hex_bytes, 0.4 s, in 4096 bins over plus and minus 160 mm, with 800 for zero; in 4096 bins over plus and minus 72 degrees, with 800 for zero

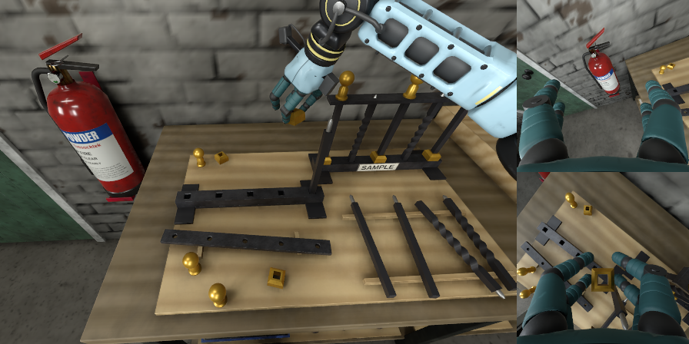R 66 266 444, -26 92 30, 75 -1 66, 23, tips 19 -20 131, 19 20 131, -19 23 132, -19 -23 132. L -472 86 241, -10 51 85, 93 35 -10, 112, tips 19 66 131, 19 -66 131, -19 -66 131, -19 66 131. Base. Head -3 46. Camera 547, 0 72 69, 100 0 0

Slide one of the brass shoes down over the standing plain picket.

6578615979AD8CD53FC9E8008008008008008008007E57F280081C7F28028047FD800800800000800800800800800800800800800800800800800800800800800
